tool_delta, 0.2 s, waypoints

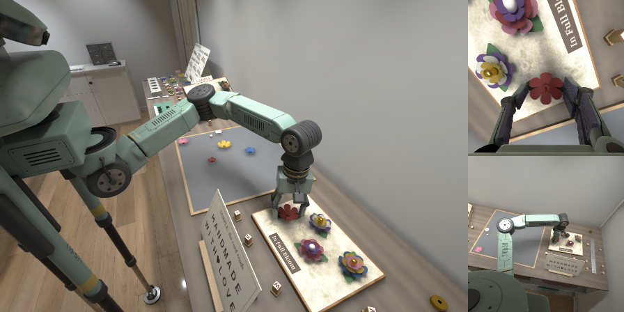R 141 503 419, 0 100 0, -100 0 8, 64. Base. Camera 1406, -2 58 81, 100 4 0

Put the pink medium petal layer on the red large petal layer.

R500500491 B500500500
